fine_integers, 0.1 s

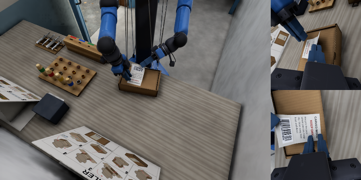R 510 -98 110, 4 37 -93, 98 -17 -2, 12. L 436 -21 124, 33 -81 -48, -72 11 -68, 0. Base. Camera 981 -39 770, -51 -3 -86, -3 100 -1
50999,-9782,10974,-21886,-18330,-4001,1200,43596,-2129,12423,13111,-22241,15163,14,0,0,0

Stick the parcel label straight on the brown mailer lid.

51029,-7943,10753,-21934,-18273,-4033,1200,43338,-2125,11453,12904,-22562,15389,0,-3,3,1
